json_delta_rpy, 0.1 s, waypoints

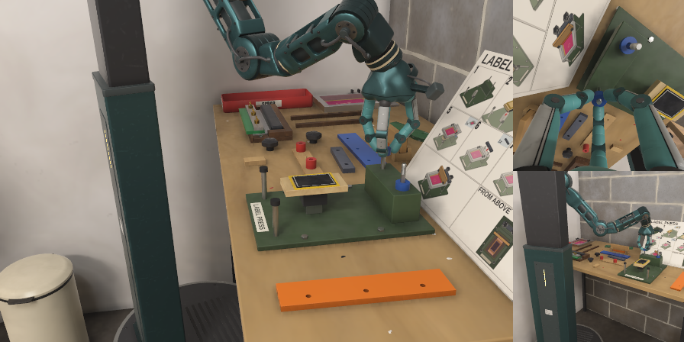R 280 -467 108, 0 0 -100, -96 29 0, 17, tips 0 -17 151, 15 9 151, -14 8 152. Base. Camera -253 -1122 412, 35 85 -39, 92 -40 -4

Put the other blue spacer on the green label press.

{"arm": {"position": {"x": 0.0, "y": -0.1, "z": -7.5}, "rotation": {"roll": -0.6, "pitch": -0.1, "yaw": 0.0}, "grip": 0.01, "thumb": {"thumb_x": 0.0, "thumb_y": 18.2, "thumb_z": -9.8}, "index": {"index_x": -23.8, "index_y": -13.6, "index_z": -16.0}, "middle": {"middle_x": 24.8, "middle_y": -12.9, "middle_z": -17.6}}, "base": {"forward": 0.3, "left": 0.0, "turn_left": 0.0}}
